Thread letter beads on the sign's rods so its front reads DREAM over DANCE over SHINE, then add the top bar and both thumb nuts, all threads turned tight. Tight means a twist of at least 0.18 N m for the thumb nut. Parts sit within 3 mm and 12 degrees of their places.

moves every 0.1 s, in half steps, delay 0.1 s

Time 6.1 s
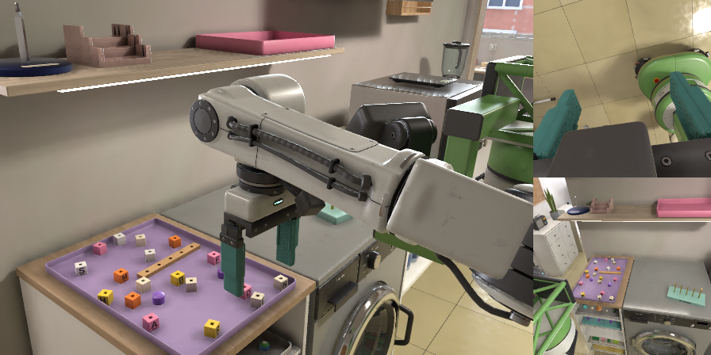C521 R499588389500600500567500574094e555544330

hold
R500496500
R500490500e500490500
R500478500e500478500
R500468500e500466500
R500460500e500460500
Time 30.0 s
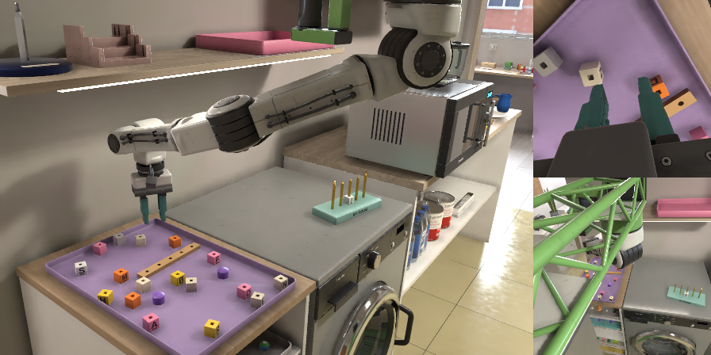C521 R424639528501600500591499541033e485556478

R478504490
hold
R498500501500500500500
hold
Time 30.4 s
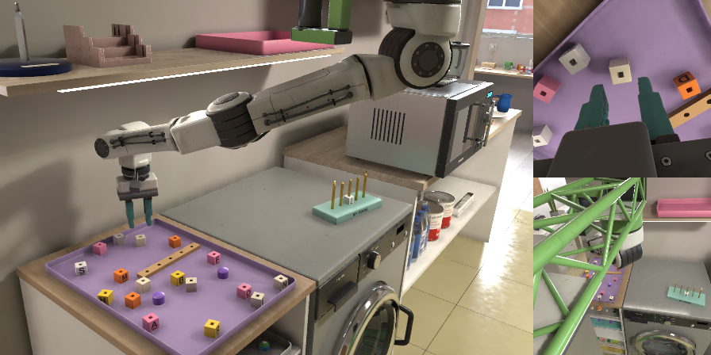C521 R420639527500600500592500540033e484556481

hold
hold
R500512500
R498526501
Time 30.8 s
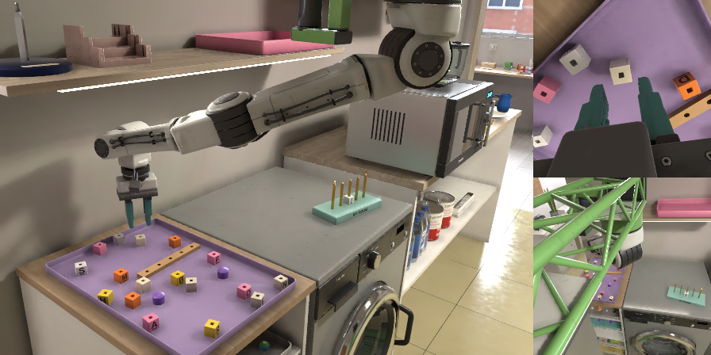C521 R420640527500600500592500540033e484557482

R499540503
R501544502
R500538500
R500528500
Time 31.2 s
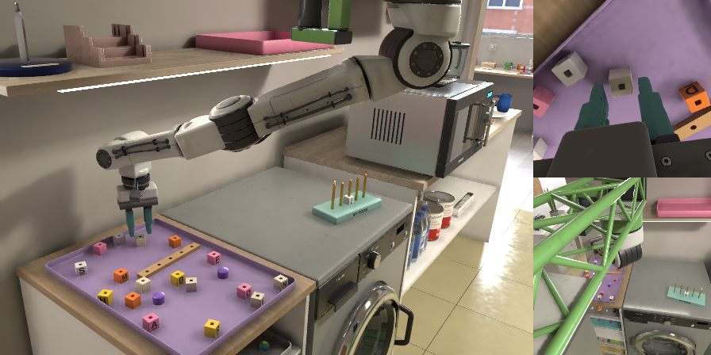C521 R420648527500600500592500540033e486560488

R498516501
hold
hold
R502498499500500500481
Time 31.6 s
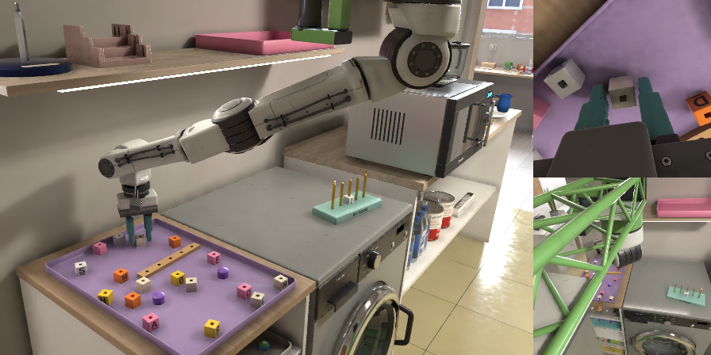C521 R419651527500600500592500540033e486561490

hold
hold
hold
hold
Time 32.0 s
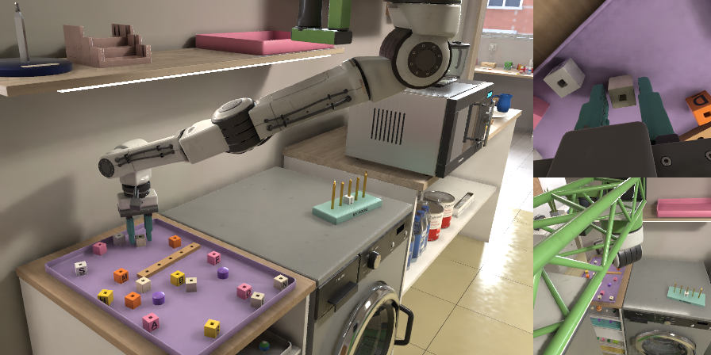C521 R420651527500600500592500540032e486561490

hold
hold
hold
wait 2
R500482500
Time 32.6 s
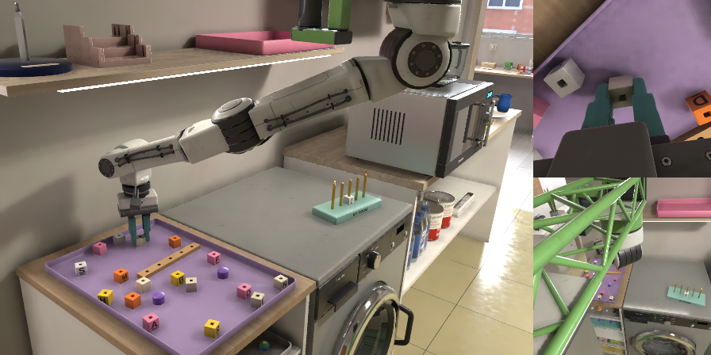C521 R420651527500600500592500540023e486561490

R501460502
R508434505500502500500e486464450
R523422512500506500500e486460438
R556436523500514500500
